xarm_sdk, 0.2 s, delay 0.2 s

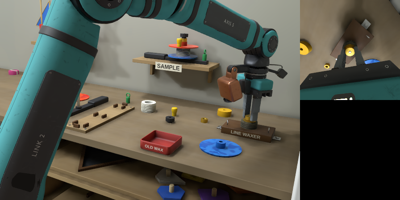R 844 -84 61, 0 0 -100, -38 -92 0, 26. Camera -42 -544 370, 67 69 -28, 72 -69 4
arm.set_servo_cartesian([844.2, -83.8, 60.7, -179.8, -0.2, -22.5])
arm.set_gripper_position(202)

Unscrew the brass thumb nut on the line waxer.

arm.set_servo_cartesian([844.3, -83.3, 62.2, -179.8, -0.1, -19.1])
arm.set_gripper_position(0)
